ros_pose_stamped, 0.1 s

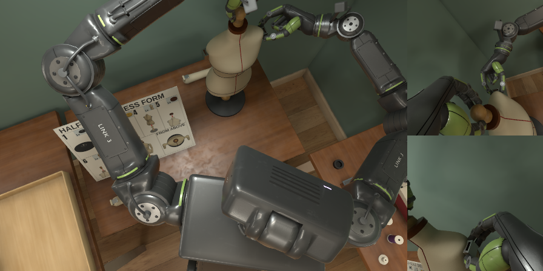R 548 -6 411, -46 81 -35, 87 50 1, 19, tips 15 28 124, 24 63 125, 7 62 125, -10 43 56, -22 42 51. L 499 77 541, 0 1 -100, -77 64 1, 24, tips 15 -27 124, 24 -66 125, 6 -66 125, -10 -40 58, -21 -40 53. Base. Camera 36 95 1109, 25 5 -97, 13 -99 -1
right_pose: {position: {x: 0.5478, y: -0.0057, z: 0.4108}, orientation: {x: -0.411, y: -0.711, z: -0.289, w: 0.492}}
right_gripper: {position: 0.0193}
right_thumb: {thumb_x: 0.0155, thumb_y: 0.0280, thumb_z: 0.1243}
right_index: {index_x: 0.0241, index_y: 0.0626, index_z: 0.1251}
right_middle: {middle_x: 0.0069, middle_y: 0.0621, middle_z: 0.1251}
right_ring: {ring_x: -0.0097, ring_y: 0.0430, ring_z: 0.0559}
right_little: {little_x: -0.0220, little_y: 0.0418, little_z: 0.0512}
left_pose: {position: {x: 0.4989, y: 0.0775, z: 0.5412}, orientation: {x: 0.424, y: -0.906, z: -0.004, w: 0.000}}
left_gripper: {position: 0.0243}
left_thumb: {thumb_x: 0.0151, thumb_y: -0.0267, thumb_z: 0.1242}
left_index: {index_x: 0.0240, index_y: -0.0664, index_z: 0.1252}
left_middle: {middle_x: 0.0060, middle_y: -0.0657, middle_z: 0.1248}
left_ring: {ring_x: -0.0098, ring_y: -0.0404, ring_z: 0.0581}
left_little: {little_x: -0.0214, little_y: -0.0398, little_z: 0.0529}
base: {forward: 0.0000, left: 0.0000, turn_left: 0.000}

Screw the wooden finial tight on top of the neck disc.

right_pose: {position: {x: 0.5477, y: -0.0057, z: 0.4108}, orientation: {x: -0.411, y: -0.711, z: -0.289, w: 0.493}}
right_gripper: {position: 0.0047}
right_thumb: {thumb_x: 0.0170, thumb_y: 0.0418, thumb_z: 0.1204}
right_index: {index_x: 0.0226, index_y: 0.0580, index_z: 0.1236}
right_middle: {middle_x: 0.0058, middle_y: 0.0536, middle_z: 0.1224}
right_ring: {ring_x: -0.0098, ring_y: 0.0432, ring_z: 0.0557}
right_little: {little_x: -0.0213, little_y: 0.0409, little_z: 0.0520}
left_pose: {position: {x: 0.4989, y: 0.0773, z: 0.5420}, orientation: {x: 0.191, y: -0.982, z: -0.004, w: 0.000}}
left_gripper: {position: 0.0095}
left_thumb: {thumb_x: 0.0162, thumb_y: -0.0372, thumb_z: 0.1217}
left_index: {index_x: 0.0230, index_y: -0.0598, index_z: 0.1235}
left_middle: {middle_x: 0.0060, middle_y: -0.0618, middle_z: 0.1230}
left_ring: {ring_x: -0.0099, ring_y: -0.0412, ring_z: 0.0569}
left_little: {little_x: -0.0210, little_y: -0.0402, little_z: 0.0525}
